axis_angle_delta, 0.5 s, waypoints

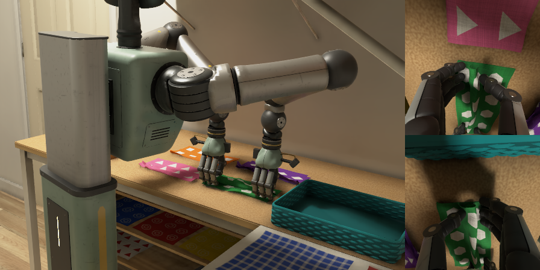R 434 -194 799, -3 0 -100, -98 -22 3, 24, tips 0 -22 144, 23 21 147, 0 21 146, -23 21 146. L 386 -3 799, -2 0 -100, 98 22 -2, 26, tips 0 22 145, 23 -22 146, 0 -22 146, -23 -22 146. Base. Camera -649 -1022 1373, 66 69 -28, 73 -69 3

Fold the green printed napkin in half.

right position: 0.8 0.1 -0.1; rotation: -0.24 0.87 0.43 0.1; gripper: 8.6; thumb: 0.0 -3.4 -0.1; index: 0.0 2.0 0.0; middle: 0.0 2.9 -0.1; ring: 0.0 2.0 0.0
left position: 0.7 0.1 -0.2; rotation: -0.14 -0.71 0.69 0.1; gripper: 8.0; thumb: 0.0 3.5 -0.2; index: 0.0 -3.3 -0.2; middle: 0.0 -2.1 0.0; ring: 0.0 -2.0 0.0
base: 0.0 0.0 0.0
